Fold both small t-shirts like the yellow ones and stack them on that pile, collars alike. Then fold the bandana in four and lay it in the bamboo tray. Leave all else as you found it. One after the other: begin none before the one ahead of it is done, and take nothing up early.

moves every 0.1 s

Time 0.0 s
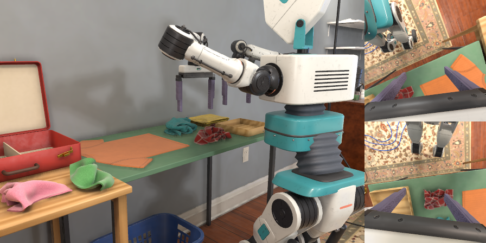C513 R567564631500600500411500455128e638518644 L514560563500600500411500455128e496497490

R500500500500500500492
R501496507502499502500e507493502
R503491519506497504484e518482504
R505487527508496506500e521478504
R505486528508496507476
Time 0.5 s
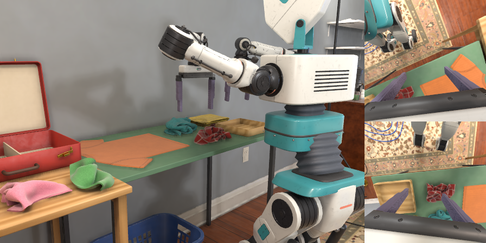C513 R568560640493599508413498451104e644512645 L514560563500600500411500455128e496497490

R504486527508496507500
R504486528509496506492
R504486528509496506500
R504486528509496506492
R504486528509496506500
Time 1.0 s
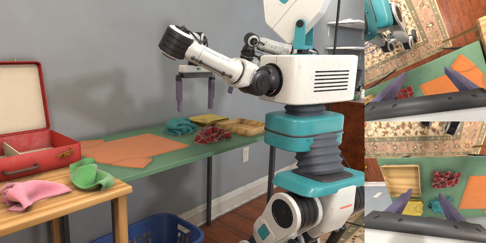C513 R571552655480595524417496444088e655509648 L514560563500600500411500455128e496497490

R505486528509496507492
R505486528509496507500
R504487527508495506500
R503490520506497504500
R501496509503499502500
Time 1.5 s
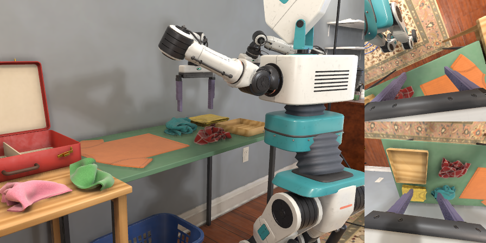C513 R573546668469589534422496438080e665509649 L514560563500600500411500455128e496497490

hold
hold
hold
B500500502
B500500507
B501500514
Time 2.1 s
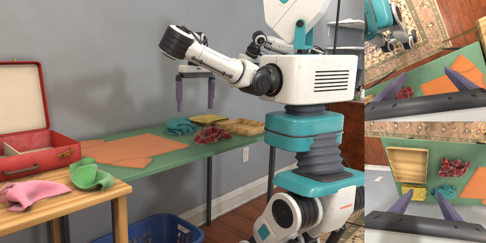C513 R571546668468588534422496437080e665509650 L514560562500600500411500454128e497497489

B501500522
B501500529
L500500499 B502500536
B502500542
R499500500 B502500549
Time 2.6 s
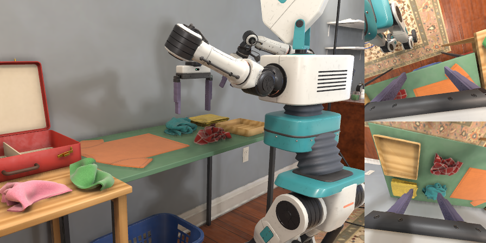C513 R556546662464588530430496428080e650509655 L511560549500600500417500444128e503498475

B503500554
B503500559
R499500500 B503500564
L500500499 B503500569
R500500499 B503501573
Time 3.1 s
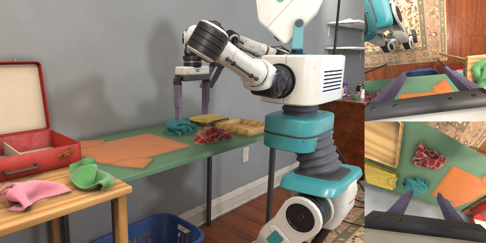C513 R530546647459588522446496416080e621509659 L510560528500600500430500428128e519498450

B504501576
B504500579
R500500500 B504500581
B504500582
L500500499 B504500583
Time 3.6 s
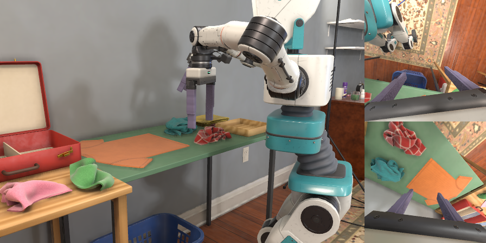C513 R497546613454588507477496403080e582509655 L517560494500600500458500409128e548498425

B504500583
B504501582
B504501581
B503500580
B503500578
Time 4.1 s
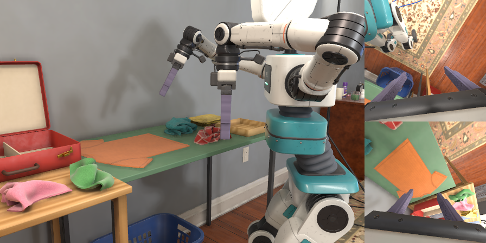C513 R480546576454588494505496400080e546509639 L532560468500600500485500401128e585498410

B503500574
B504500570
B503500567
B503500562
L500500500 B503500557
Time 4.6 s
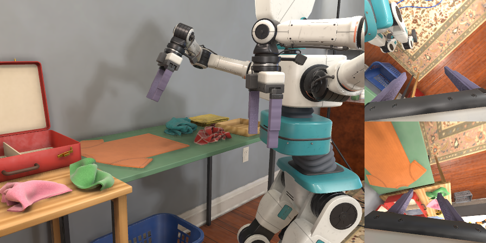C513 R473546535457588481534496406080e520509617 L555560446500600500514500401128e618498406

B503500551
B502501545
R500500501 B502501539
L500500500 B501500532
B501500525
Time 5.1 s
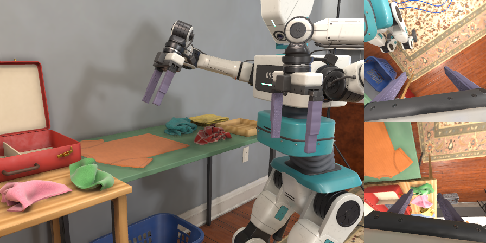C513 R474546512461588474549496413080e507509601 L569560437500600500530500405128e638498408

B501500518
L500500500 B501500511
R500500501 L499500501
B508500501
B522500500
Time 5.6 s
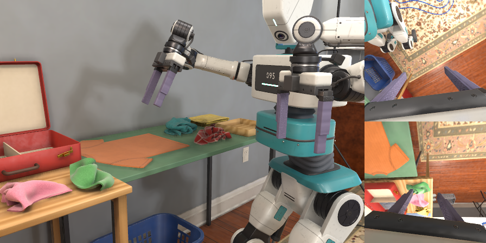C513 R475546507462588473552496415080e504509597 L572560436500600500534500406128e642497409

B536500500
B547500499
B555500499
B559500500
B559500500
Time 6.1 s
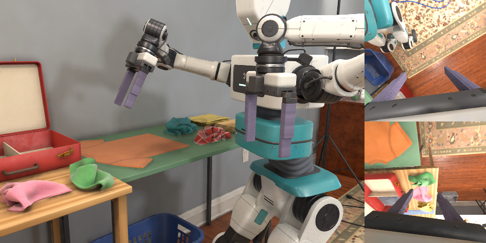C513 R450546498462588473552496415080e480509588 L547560427500600500534500406128e617497400

B555500500
B547500499
B536500499
B523500500
hold
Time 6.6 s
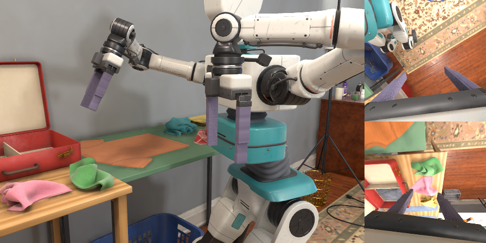C513 R427546490462588473552496415080e458509580 L524560419501600500534500406128e595497393

L502499500 B501500496
B501500488
B504500479
L498501500 B507499471
R499500501 B508499463
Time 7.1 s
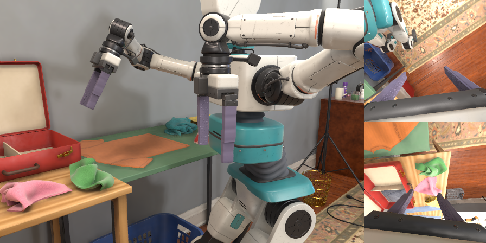C513 R424546498460588475547496412080e460509586 L517560421500600500528500404128e586497391

B510500455
R500500501 B511500448
L499500500 B513500442
L499500501 B513499436
R499500501 B514499431
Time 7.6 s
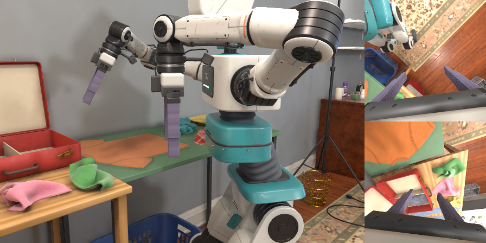C513 R416546526456588484528496404080e469509605 L492560432500600500508500400128e552497388

R500500501 B515499427
B516499424
B517499421
R500500501 B517499419
B517498418
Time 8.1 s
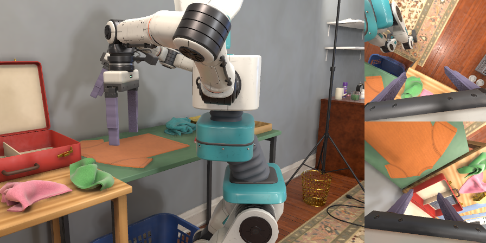C513 R415546568453588497499496400080e489509628 L460560455500600500478500402128e505496396

B517498419
B516499420
B516499422
L500500500 B516499424
B515499428
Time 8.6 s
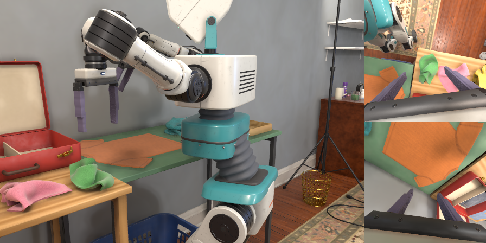C513 R427546609454588511469496405080e515510644 L436560488500600500450500413128e461496418

B514499433
B512499438
B511499444
R500500499 B510500451
L500500499 B509500458
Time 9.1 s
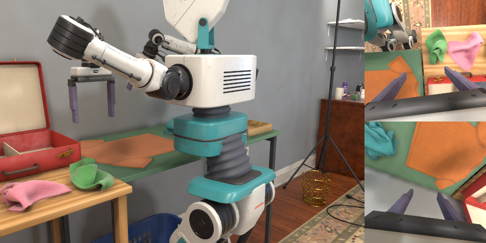C513 R444546636458588521448496415080e538510651 L425560517500600499432500427128e434496443

R499500499 B507500465
B506500474
B504500482
R499500499 L500500499 B502500491
hold
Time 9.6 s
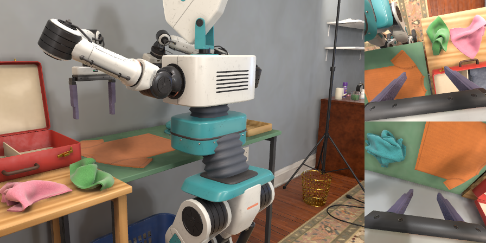C513 R452546646460588525441496420080e547509652 L423560529500600500425500433128e424497454

hold
hold
hold
hold
B502500501
B505500502
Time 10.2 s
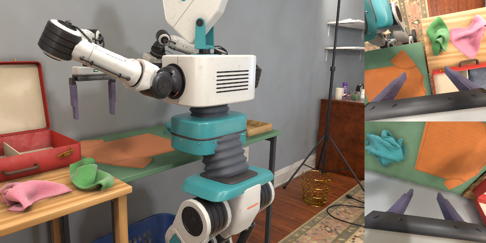C513 R452546645460588525441496420080e546509652 L423560528500600500426500433128e424497453

B507500502
B506500502
B504500502
hold
hold
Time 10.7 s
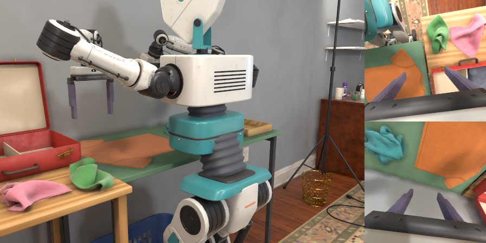C513 R449546647460588525441496419080e543509654 L421560530500600500426500433128e423497455

hold
hold
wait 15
L498500501501497500500
L494499501503494499500
L491499502504490498500
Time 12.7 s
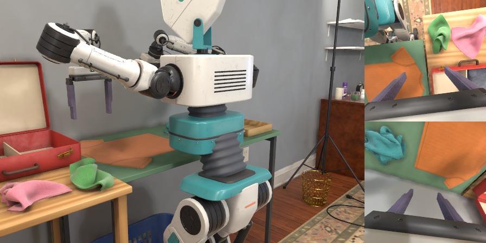C513 R449546647460588525441496419080e544509654 L419560530501600503430503428128e423499454

L488499503505487497500
L485500504506484496500
L483501505508482495500e497527492
L481503506508479493500
L481505508508478491500
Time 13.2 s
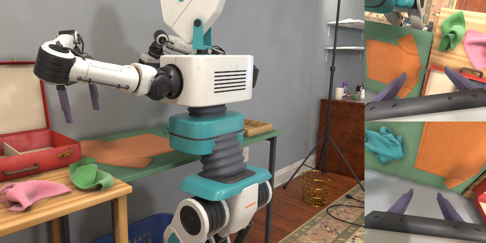C513 R449546647460588525441496419080e544510654 L411560532507598516456518412128e421512450

L481508511507477490500e490538503
L482511515506477488500e488538509
Re500501500 L484513520504478487500e487538515
L487514526503479486500e485537521
L490514533501480486500e482536532
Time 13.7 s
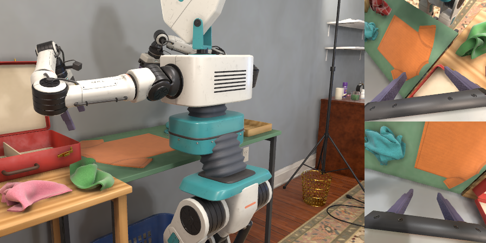C513 R449546647460588525441496419080e544510654 L402567544522592533507532405128e414533456

L493515537499482485500e482533538
L497513542497485487500e482524543
L502510546494487489500e483516547
L505507548492488491500e484508552
L507504548490488494500e487501553
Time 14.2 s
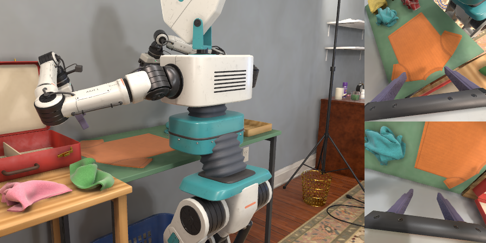C513 R449546647460588525441496419080e543510654 L402573568534589530538516409128e405545482

L508500547489489497500e490494553
L509497544488491501500e493487553
L509494540488491504500e496481551
L508492537488491506500e500477547
L506490533489491508500e503474543
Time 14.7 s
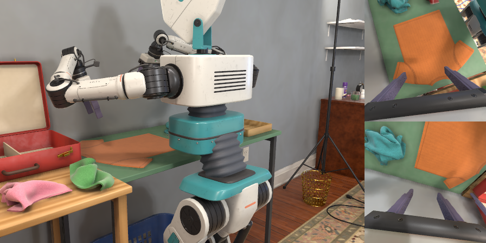C513 R449546647460588525441496419080e543510654 L407570590526596513553497415128e402537511

L505488528491492510500e505473538
L503487523492492511500e507475532
Re501499501 L501487519494492511500e508478528
L500488516495494510500e509480523
L500491512496495508500e508484518
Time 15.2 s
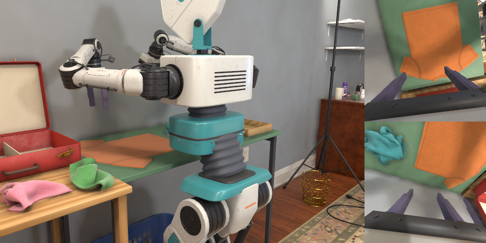C513 R449546647460588525441496419080e543510654 L408563601506600502565497424128e406524529

L499491509498496507500e506488513
L499493505499497505500e504491508
Le501495502
L500500501
hold
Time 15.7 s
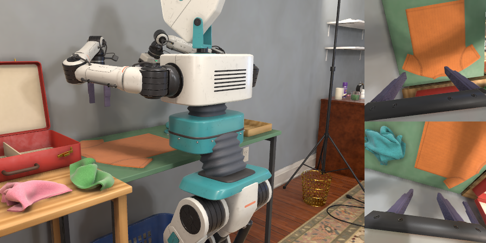C513 R449546647460588525441496419080e543509654 L407561603500600500568500427128e408519533

hold
hold
R501502501498505500497 L498500501500500500494
R501505503496511499495 L495500502500500500488e501495501
R501507503495513499500 L494502503e501493500
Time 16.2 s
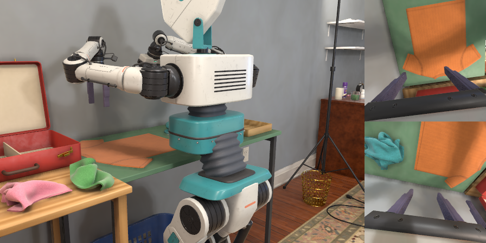C513 R449548648463590525433493426079e542510653 L406561604500600500568500427117e408519533

R501507503495513499500 L493502503500500500483e501494500
R501508503495513499500 L494503504e501495500
R501509503495513499496 L494504504500500500494e502496502
R501509503496513499500 L494505503e501498500
R501509503496512499500 L494505503500500500494e501497501
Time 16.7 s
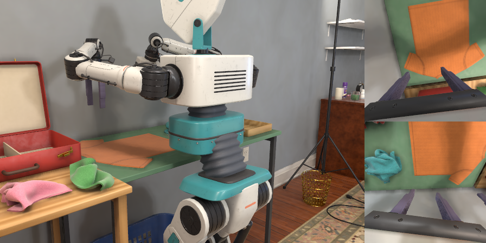C513 R450552649471592525417489446071e539511652 L403564606500600500568500427098e409516534

R501509503495512499500 L494505503
R501511503495513499495 L495506504500500501494
R500512504496513499500 L495507503
R501512503496513499500 L494508503500500500494
R501512503495513499500 L494508503
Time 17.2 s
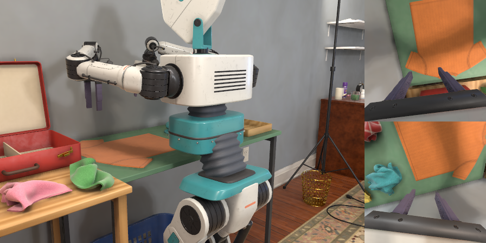C513 R450558651479595523406487469066e536513651 L400567608500600499568500427086e409517535

R500513503495512500496 L495509504500500500494
R500513503495512500500 L494509504
R501513503495513499497 L495509503500500500494
R501514503496513499500 L495510503
R500515503496513499500 L495510503501500500494
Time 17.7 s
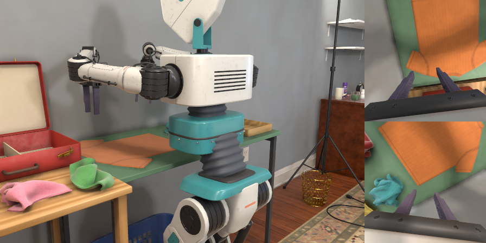C513 R451566653485597518401486494059e533516651 L397572610500600500568500427068e410519537

R500515503495512499500 L495511503
R501515503495512499496 L494511503500500501494
R501515504496513499500 L495511504
R501515504496513499497 L495511504500500500494
R500516503495512500500 L495511503
